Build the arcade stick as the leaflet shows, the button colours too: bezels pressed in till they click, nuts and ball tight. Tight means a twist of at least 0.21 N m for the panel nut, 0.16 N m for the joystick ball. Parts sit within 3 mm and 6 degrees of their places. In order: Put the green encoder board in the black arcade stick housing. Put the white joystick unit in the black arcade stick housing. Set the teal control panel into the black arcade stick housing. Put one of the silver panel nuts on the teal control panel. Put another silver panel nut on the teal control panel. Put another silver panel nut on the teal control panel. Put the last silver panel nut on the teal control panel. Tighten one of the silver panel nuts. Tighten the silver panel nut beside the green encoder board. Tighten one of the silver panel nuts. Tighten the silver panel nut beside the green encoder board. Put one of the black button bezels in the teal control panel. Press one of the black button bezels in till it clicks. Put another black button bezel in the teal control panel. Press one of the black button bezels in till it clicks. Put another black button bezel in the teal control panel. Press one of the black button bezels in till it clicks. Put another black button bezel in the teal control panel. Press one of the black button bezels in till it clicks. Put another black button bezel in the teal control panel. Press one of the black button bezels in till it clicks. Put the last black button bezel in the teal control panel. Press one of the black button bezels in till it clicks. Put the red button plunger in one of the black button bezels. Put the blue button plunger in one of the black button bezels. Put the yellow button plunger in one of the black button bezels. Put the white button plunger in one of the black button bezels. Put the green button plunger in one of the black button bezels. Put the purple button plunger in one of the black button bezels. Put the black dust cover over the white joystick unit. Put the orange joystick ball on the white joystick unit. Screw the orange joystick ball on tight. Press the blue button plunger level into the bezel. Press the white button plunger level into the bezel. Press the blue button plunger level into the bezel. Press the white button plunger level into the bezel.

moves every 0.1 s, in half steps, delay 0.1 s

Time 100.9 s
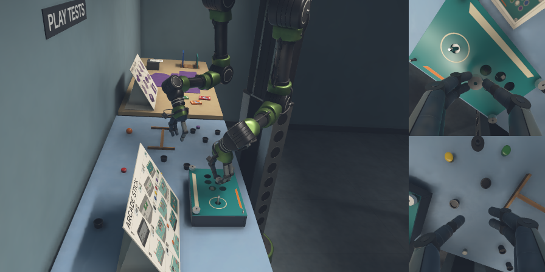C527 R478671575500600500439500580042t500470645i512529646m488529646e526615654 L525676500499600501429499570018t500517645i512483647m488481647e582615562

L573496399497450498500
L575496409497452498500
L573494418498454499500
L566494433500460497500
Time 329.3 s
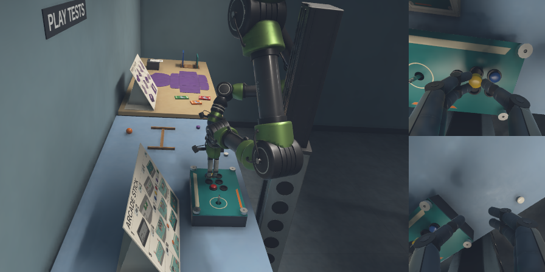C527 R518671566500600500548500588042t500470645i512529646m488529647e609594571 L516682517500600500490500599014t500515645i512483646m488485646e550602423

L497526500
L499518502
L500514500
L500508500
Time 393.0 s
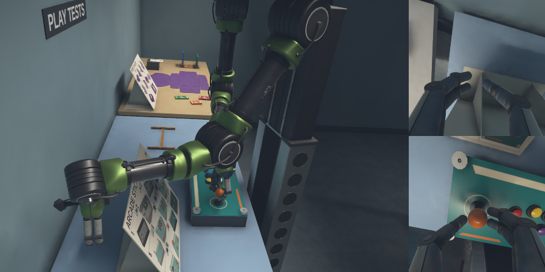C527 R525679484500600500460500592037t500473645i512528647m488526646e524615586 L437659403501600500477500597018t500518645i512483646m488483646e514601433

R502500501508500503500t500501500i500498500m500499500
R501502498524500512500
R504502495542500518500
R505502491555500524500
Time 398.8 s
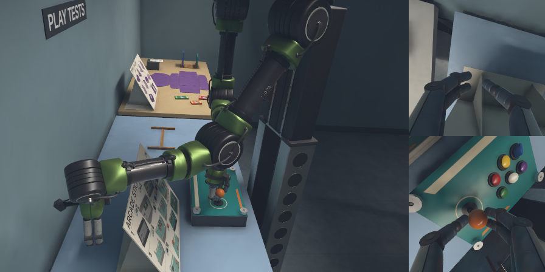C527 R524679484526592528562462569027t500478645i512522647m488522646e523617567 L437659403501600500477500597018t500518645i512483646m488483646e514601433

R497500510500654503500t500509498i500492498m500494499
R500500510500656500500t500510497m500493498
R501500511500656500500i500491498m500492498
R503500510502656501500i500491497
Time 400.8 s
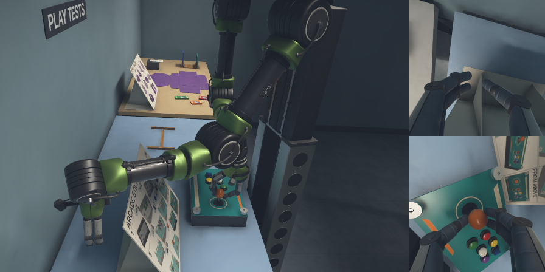C527 R525680484464592511411462527026t500479645i512521647m488522646e523617568 L437659403501600500477500597018t500518645i512483646m488483646e514601433

R495500496497646500500
R497500498497630500500
R498498499497598500500
R500498500499558502500
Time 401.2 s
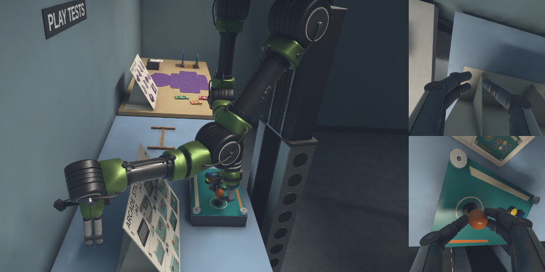C527 R525680483487593536467462586026t500479645i512521647m488522646e523617565 L437659403501600500477500597018t500518645i512483646m488483646e514601433

R502498501499526502500
hold
hold
hold
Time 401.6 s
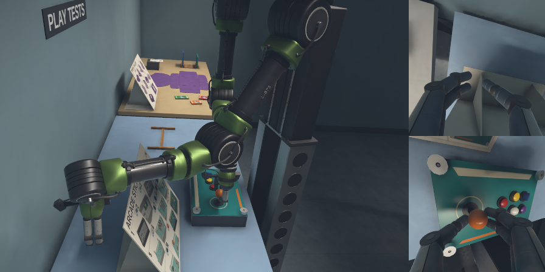C527 R525680483493593537483462591026t500479645i512521647m488522646e523617565 L437659403501600500477500597018t500518645i512483646m488483646e514601433

R502500501500496500500t500508498i500493498m500494498
R502500501500492500500t500503499i500498499m500498499
R502498501500484500500t500499500i500501500m500501500
R503498502500476500500t500498500i500502500m500502500
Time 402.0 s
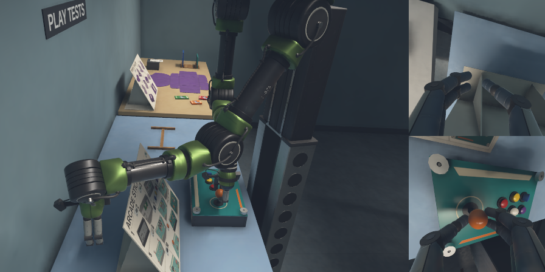C527 R525680483492593537480462590028t500478645i512523647m488522646e523617565 L437659403501600500477500597018t500518645i512483646m488483646e514601433

R505498504500456500500t500497500i500503500m500503500
R506500505498432499500t500497500i500503500m500504500
R507500508500400500500t500497500m500503500
R507500511500372500500
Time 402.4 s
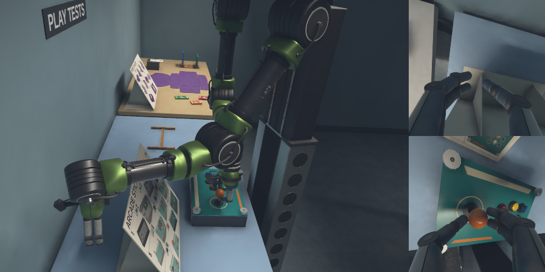C527 R525680483480593532451462579034t500475645i512526647m488526646e523617566 L437659403501600500477500597018t500518645i512483646m488483646e514601433

R507500511500354500500t500498500
R505500509500346497500
R505500509500344497500
R503500510501344498500
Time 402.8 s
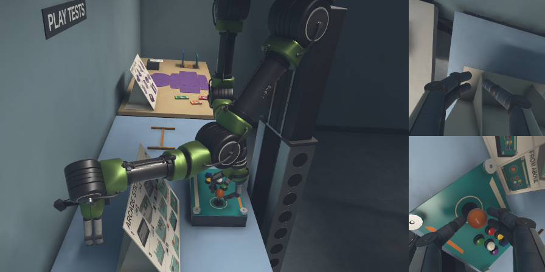C527 R525680484464592511411462527037t500473645i512526647m488527646e523617568 L437659403501600500477500597018t500518645i512483646m488483646e514601433

R501500511500344500500
R498498509500344500500
R498500509501344498500
R497498508501344498500
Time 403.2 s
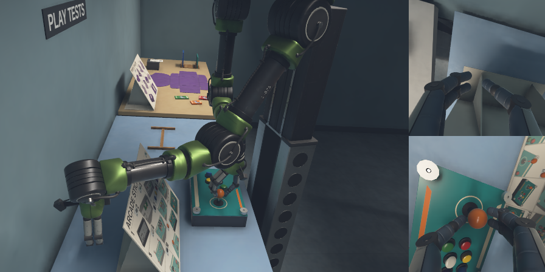C527 R525680485468592479423462449037t500473645i512526647m488527646e522617573 L437659403501600500477500597018t500518645i512483646m488483646e514601433

R495500506501344498500
R495500506502344501500
R495500503502344501500
R494500501502344501500
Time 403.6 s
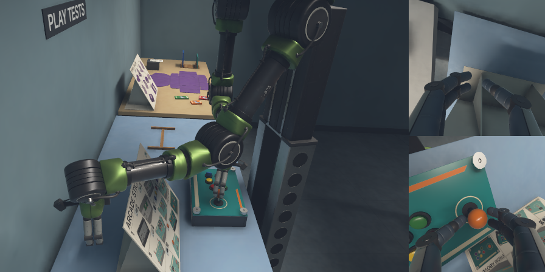C527 R524680485500592462501462408037t500473645i512526647m488527646e523616576 L437659403501600500477500597018t500518645i512483646m488483646e514601433

R494498501502344501500
R494498498500344500500
R497500498500344500500
R495500496502344501500
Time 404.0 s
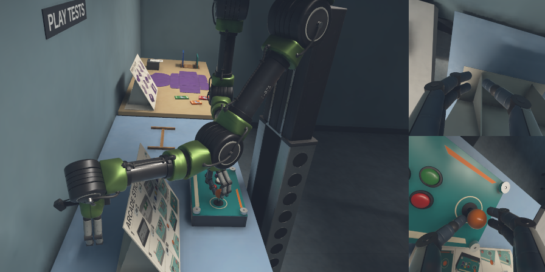C527 R524680484527592473565462434037t500473645i512526647m488527646e523616575 L437659403501600500477500597018t500518645i512483646m488483646e514601433

R498500496500344503500
R499498494499344502500
R502500494499344502500
R503498492499344502500
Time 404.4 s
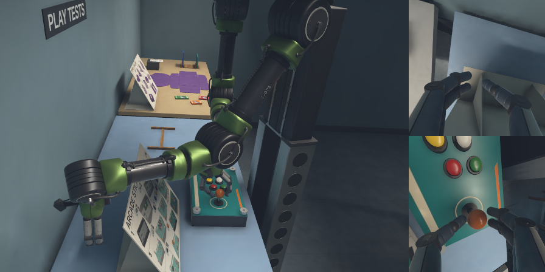C527 R524680484538592508591462518037t500473645i512526647m488527646e523617569 L437659403501600500477500597018t500518645i512483646m488483646e514601433

R505500494499344502500
R505500497497346500500
R507500498498360499500
R506498499498384499500
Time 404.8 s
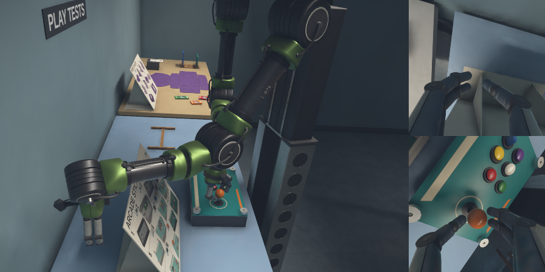C527 R524680483519592533546462580037t500473645i512526647m488527646e523617566 L437659403501600500477500597018t500518645i512483646m488483646e514601433

R504498501498424499500
R502498501497460500500
R502500501
hold
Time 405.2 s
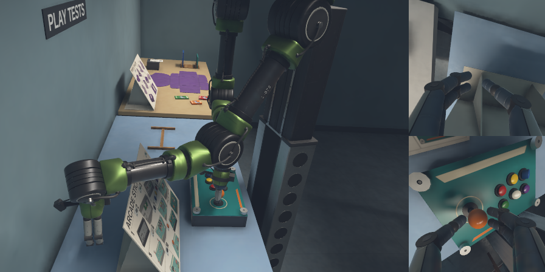C527 R524680483506593537516463591037t500473645i512526647m488527646e523617565 L437659403501600500477500597018t500518645i512483646m488483646e514601433

R502500501500500500500
hold
R500498503500502500500t500505500i500495500m500495500
R500498503500506500500
R500498503500512500500i500495500
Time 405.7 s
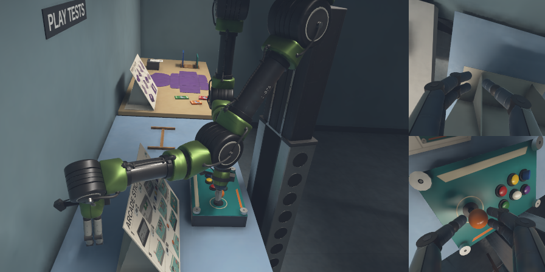C527 R524680483507593537516463591033t500474645i512524647m488525646e523617565 L437659403501600500477500597018t500518645i512483646m488483646e514601433

R500500503500518500500t500505500i500499500m500495500
R500500503500534500500t500501500i500498500m500499500
R499500504500554500500t500505499i500495499m500497499
R498500506500584500500t500508497i500492498m500494498
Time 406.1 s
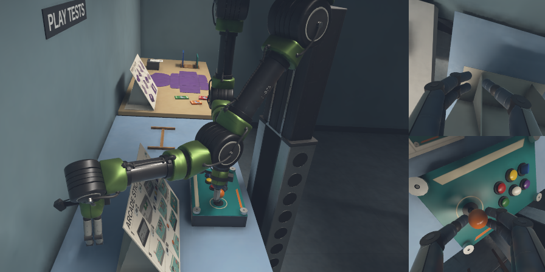C527 R524680483513593535532462587028t500477646i512522647m488523647e523617565 L437659403501600500477500597018t500518645i512483646m488483646e514601433

R497500508500616500500t500507497i500493498
R495500509502638501500t500508497i500493498m500493498
R494500511502652501500i500493498
R497500510500654503500t500509498i500492498
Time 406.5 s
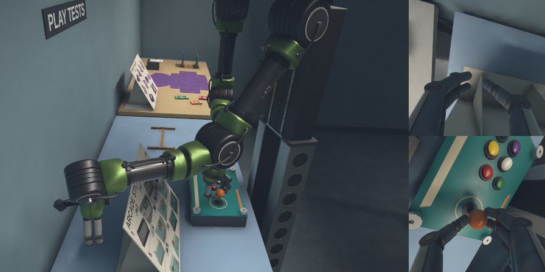C527 R524680484533592519580462546026t500478645i512521647m488521646e523617568 L437659403501600500477500597018t500518645i512483646m488483646e514601433

R500500510500656503500t500510497i500491497m500492498
R501500511500656503500t500511497
R503500510500656500500
R505500509500656500500
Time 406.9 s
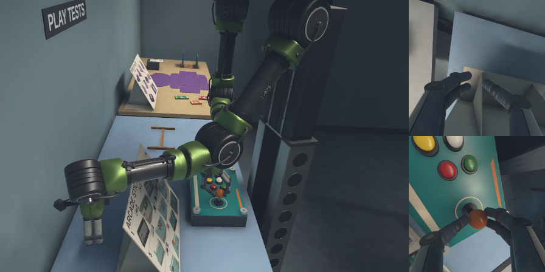C527 R524680485535593487587462468026t500478645i512521647m488521646e523617573 L437659403501600500477500597018t500518645i512483646m488483646e514601433

R505500509500656500500
R507500508502656501500
R508500506502656501500
R509500505503656500500
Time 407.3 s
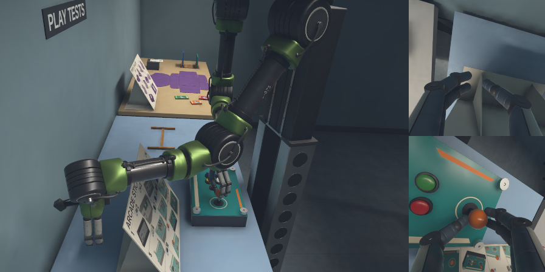C527 R524680485512592464531462413026t500479645i512521647m488521646e523616576 L437659403501600500477500597018t500518645i512483646m488483646e514601433

R509500502501656498500
R510500500501656498500
R508500499500656500500
R510500497500656500500
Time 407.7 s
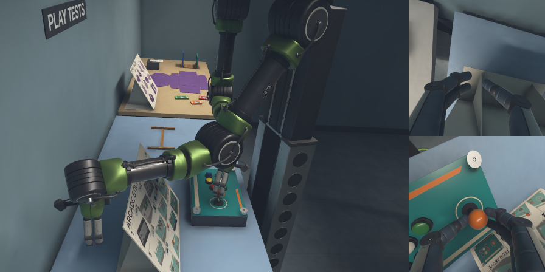C527 R525680485480592468453462421026t500479645i512521647m488521646e522616575 L437659403501600500477500597018t500518645i512483646m488483646e514601433

R508500496500658500500
R507500495500658497500
R505498494500658497500
R502500494498656499500
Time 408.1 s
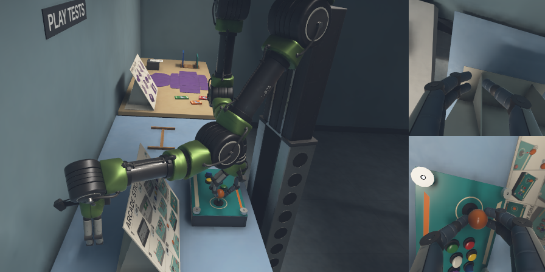C527 R525680484463592491411462477026t500479645i512521647m488521646e522617572 L437659403501600500477500597018t500518645i512483646m488483646e514601433

R501500493498656499500
R499500494498656499500
R497500495498656499500
R495498496497646500500
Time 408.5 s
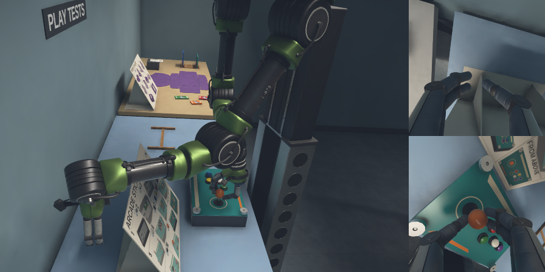C527 R525680484469592523425462554026t500479645i512521646m488521646e523617567 L437659403501600500477500597018t500518645i512483646m488483646e514601433

R497500498499630502500
R497500500499598502500t500509497i500492498m500493498
R500500500499558502500t500507498i500493498m500494498
hold
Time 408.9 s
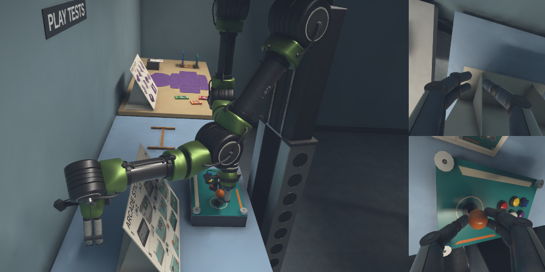C527 R524680483492592537480462590026t500479645i512521647m488521646e523617565 L437659403501600500477500597018t500518645i512483646m488483646e514601433

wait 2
Rt500509497i500492498m500493498
Rt500506498i500494498m500494498
R502498501498498499500t500502500i500498500m500498500
R502498501498494499500t500499500i500501500m500501500
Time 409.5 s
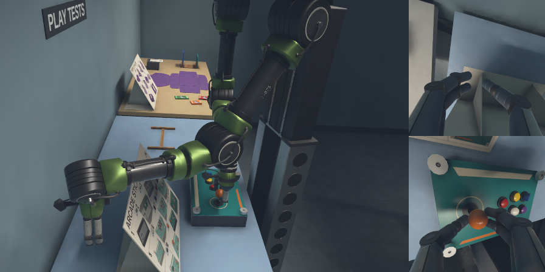C527 R525680483493593537483462591026t500479645i512522647m488522646e523617565 L437659403501600500477500597018t500518645i512483646m488483646e514601433

R503498502500486500500t500498500i500502500m500502500
R503500502500476500500t500497500i500503500m500503500
R505500504500454500500t500497500i500503500m500503500
R506500505500432500500
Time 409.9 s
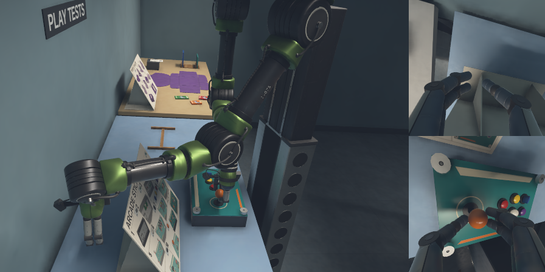C527 R525680483490593536475462589031t500476645i512525647m488524646e523617565 L437659403501600500477500597018t500518645i512483646m488483646e514601433

R507500508500398500500t500498500
R507500508500372500500t500498500
R507500511500354500500
R505500509501348498500
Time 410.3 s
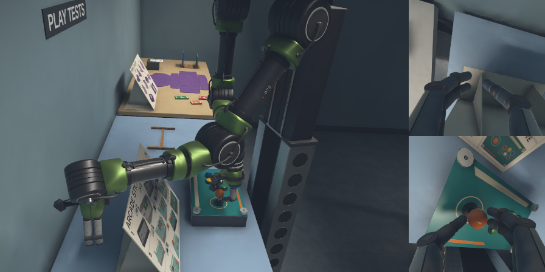C527 R525680484474592528437462568035t500474645i512526647m488526647e523617566 L437659403501600500477500597018t500518645i512483646m488483646e514601433

R504498511501344498500
R503500510501344498500m500501500
R501500511501344498500
R501500508500344497500
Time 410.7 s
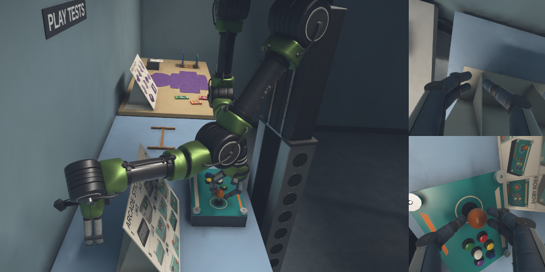C527 R525680485462592495409462486036t500473645i512526647m488526647e522617572 L437659403501600500477500597018t500518645i512483646m488483646e514601433

R498500509501344498500
R497498508501344498500
R495498506500344500500
R493500505500344500500
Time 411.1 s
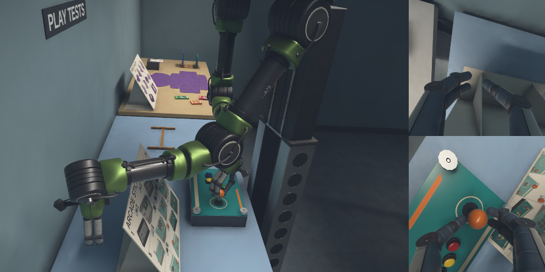C527 R525680485481593468452462421037t500473645i512526647m488527647e522616575 L437659403501600500477500597018t500518645i512483646m488483646e514601433

R495500503500344500500
R494500501502344501500
R494500501502344501500
R494500498500344503500
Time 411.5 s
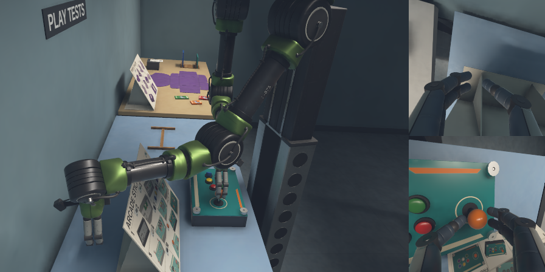C527 R524680485513592464530462413037t500473645i512526647m488527647e523616575 L437659403501600500477500597018t500518645i512483646m488483646e514601433

R496500499502344501500
R497500498500344503500
R498498496499344502500
R499498494499344502500
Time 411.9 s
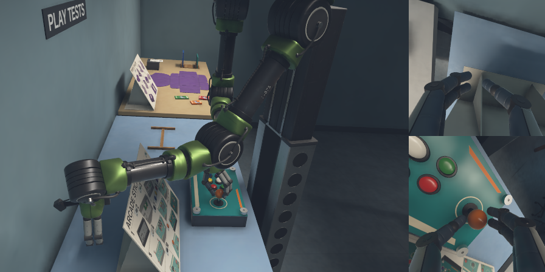C527 R524680484536592487587462468037t500473645i512526647m488527647e523617572 L437659403501600500477500597018t500518645i512483646m488483646e514601433

R502498494499344502500
R503498492499344502500
R505500494499344502500
R505500497499346502500
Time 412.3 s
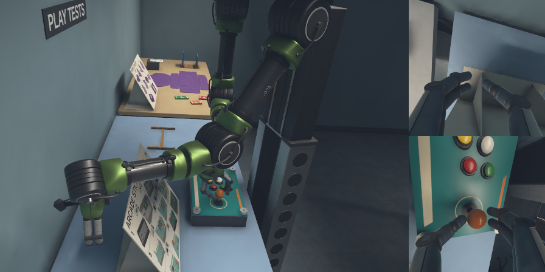C527 R524680484533592519580462546037t500473645i512526647m488527647e523617567 L437659403501600500477500597018t500518645i512483646m488483646e514601433

R505500497499360502500
R506498499500382500500
R504500501498424499500
R504500501498460499500
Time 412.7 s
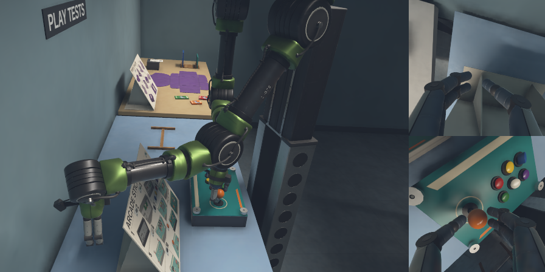C527 R524680483512593536532462587037t500473645i512526647m488527647e523617565 L437659403501600500477500597018t500518645i512483646m488483646e514601433

R502500501
hold
hold
hold
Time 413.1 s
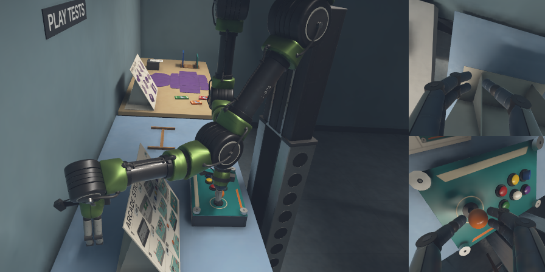C527 R524680483506593537516463591037t500473645i512526647m488527647e523617565 L437659403501600500477500597018t500518645i512483646m488483646e514601433

R500498503500504500500t500505500i500494500m500495500
R500498503500508500500
R500498503500516500500m500495500
R500500503500524500500t500505500i500499499m500495500
R498500503500544500500t500499500m500495500
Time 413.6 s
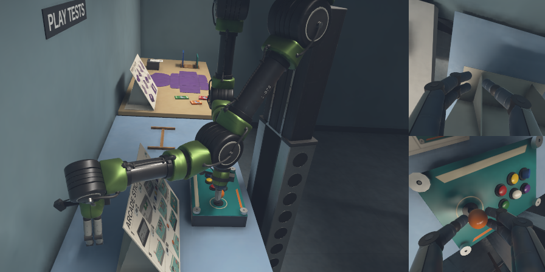C527 R524680483509593537521462590029t500476646i512523647m488523647e523617565 L437659403501600500477500597018t500518645i512483646m488483646e514601433

R496500505500568500500t500503499i500496499m500498499
R497500508500602500500t500506498i500492498m500495498
R497500508502628501500t500509498m500495498
R495500509500646503500t500508498
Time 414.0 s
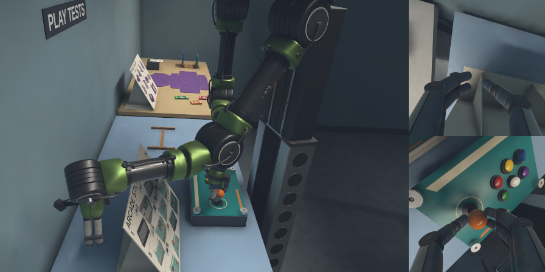C527 R524680484523593530555462575027t500477645i512521646m488521646e523617567 L437659403501600500477500597018t500518645i512483646m488483646e514601433

R495500509500654503500m500495499
R498500512500656503500t500509497i500493498m500494498
R500500510500656500500t500510497i500492498m500493498
R501500511500656500500t500511496
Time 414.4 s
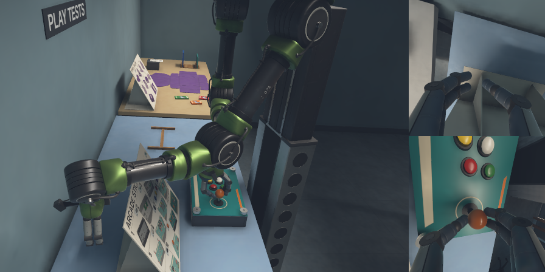C527 R524680484537593507591462518026t500478645i512521646m488521646e523617570 L437659403501600500477500597018t500518645i512483646m488483646e514601433

R504500508500656500500
R505500509502656501500
R507500508502656501500t500510497m500492498
R508500506502656501500
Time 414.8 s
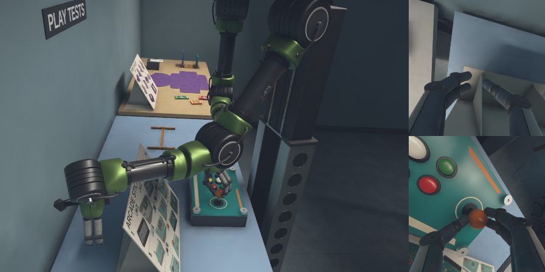C527 R524680485529592476571462441026t500478645i512521646m488521646e523617574 L437659403501600500477500597018t500518645i512483646m488483646e514601433

R508500506502656501500
R510500503500656500500
R509500502501656498500
R510500500501656498500
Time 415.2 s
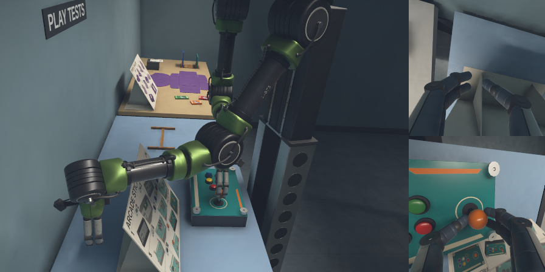C527 R524680485500592462501462408026t500478645i512521646m488521646e522616576 L437659403501600500477500597018t500518645i512483646m488483646e514601433

R508500499501656498500
R508500496501656498500
R507500495500656500500
R505498494498658499500
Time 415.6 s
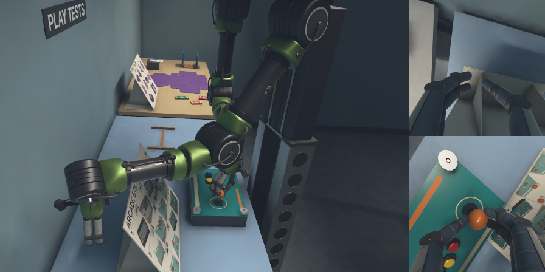C527 R525680484468592479423462448026t500478645i512521646m488521646e522617572 L437659403501600500477500597018t500518645i512483646m488483646e514601433

R504500495498658499500
R502500494498656499500
R499498494498656499500
R499498494498656499500
